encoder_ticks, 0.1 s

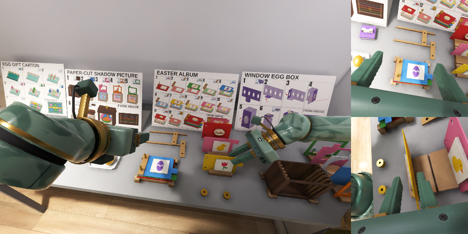R joints 43 104 -63 124 -51 43 -83, 357 -334 92, 25 67 -70, 86 -49 -17, 25. L joints 103 26 -80 134 86 -102 -73, 445 -11 256, 62 -40 -68, -54 -84 0, 83. Torso joints 263. Base. Head -22 39. Camera 177 -33 508, 72 -29 -63, -38 -93 0
2538,3231,1329,3455,1468,2539,1099,25,3225,2341,1142,3570,3021,890,1221,83,263,0,0,2048,1795,2492

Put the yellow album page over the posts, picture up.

2529,3217,1303,3447,1476,2514,1076,20,3191,2255,1117,3526,2931,905,1225,87,263,0,0,2048,1796,2491
